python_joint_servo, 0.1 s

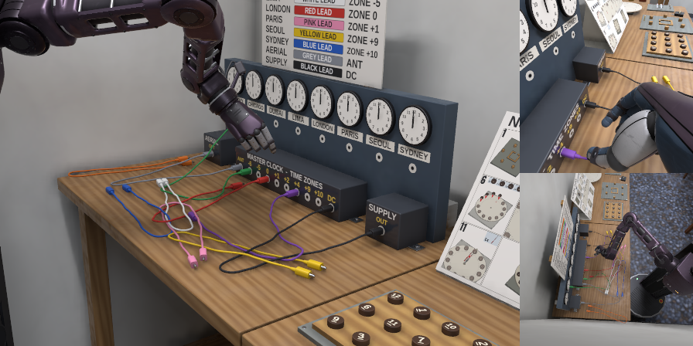R joints 39 106 -77 120 43 -77 -167, 254 -569 148, 48 -39 -79, -77 -61 -16, 16, tips 12 19 105, 13 60 105, 5 37 62, -8 34 55, -18 33 50. Torso joints 701. Base. Camera -995 -724 492, 94 13 -31, 13 -99 0
arm.servo_j([0.688, 1.852, -1.349, 2.090, 0.749, -1.350, -2.922])
arm.gripper.move(0.016)
arm.move_thumb(0.012, 0.019, 0.105)
arm.move_index(0.013, 0.060, 0.105)
arm.move_middle(0.005, 0.037, 0.062)
arm.move_ring(-0.008, 0.034, 0.055)
arm.move_little(-0.018, 0.033, 0.050)
torso.move(0.701)
base.move(0.000, 0.000, 0.000)

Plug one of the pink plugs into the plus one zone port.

arm.servo_j([0.685, 1.848, -1.347, 2.088, 0.747, -1.351, -2.919])
arm.move_middle(0.005, 0.036, 0.062)
arm.move_little(-0.018, 0.032, 0.049)
torso.move(0.674)
